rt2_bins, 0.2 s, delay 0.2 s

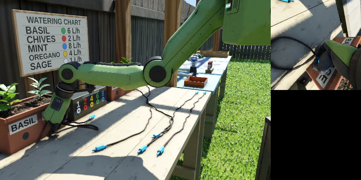R 641 -193 31, 27 -59 -76, 32 80 -51, 0, tips 19 39 104, 20 57 106, 7 45 63, -10 43 56. Base. Camera 308 523 370, 7 -96 -26, -100 -7 0

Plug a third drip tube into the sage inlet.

0 123 130 124 128 130 130 255 128 126 129 128 131 129 128 128 130 128 128 129 128 128 128
